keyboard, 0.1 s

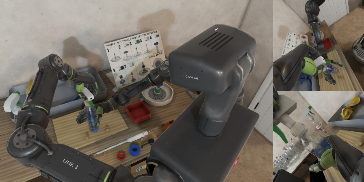R -229 768 593, -33 14 -93, -94 1 34, 85, tips 15 -3 124, 21 97 125, 4 97 125, -12 97 122, -28 98 106. L -201 606 614, -1 100 -1, -81 -1 -59, 22, tips 16 -28 124, 21 -65 126, 4 -65 125, -13 -63 121, -28 -62 109. Base. Camera 1694, 1 68 73, 100 -1 0

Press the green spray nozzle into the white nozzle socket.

L> x15 index 0 1 0 middle 0 1 0 little 0 1 0
